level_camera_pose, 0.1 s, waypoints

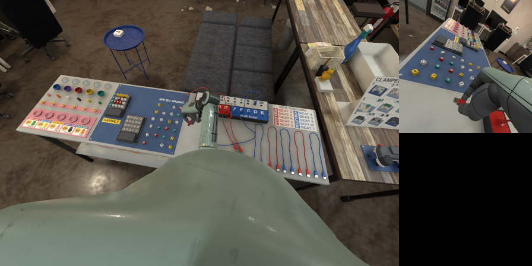R -59 822 513, 1 100 -8, -85 5 52, 2, tips 19 41 149, 21 69 150, 8 55 76, -13 52 68. Base. Camera 891, 0 88 47, 100 0 0
R485706378501600492415505552002t500500500i500500500m500500500r500500500 B500500500

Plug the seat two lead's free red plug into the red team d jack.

R483711368499600492426505567000t501514496i502486495m500499500
